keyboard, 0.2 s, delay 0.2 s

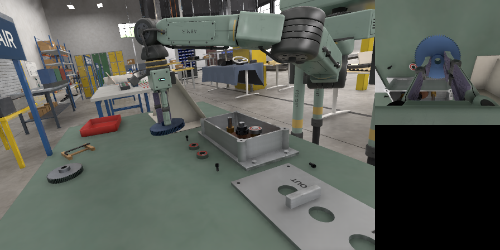R -90 167 621, 1 100 1, -33 0 94, 28. Base. Camera 1139, -4 30 95, 99 12 0

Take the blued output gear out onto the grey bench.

> a6 f30 s2 x28
